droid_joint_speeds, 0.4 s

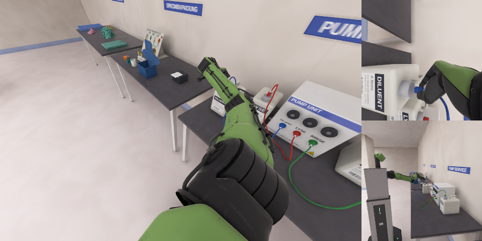R joints 24 67 66 -96 19, 313 -765 230, -68 -29 -67, 36 -93 3, 3, tips 13 34 123, 15 60 125, 6 45 63, -10 43 56. Torso joints 686. Base. Head -50 48. Camera 101 -61 640, 43 -51 -74, -77 -64 0

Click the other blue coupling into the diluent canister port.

[-0.02, -0.01, -0.02, 0.02, 0.02, 1.00, 0.005, -0.005, 0.002, 0.000, 0.001, 0.000, 0.000, 0.000, 0.000, 0.000, 0.000, 0.000, 0.000, 0.000, 0.000, 0.000, 0.00, 0.00]
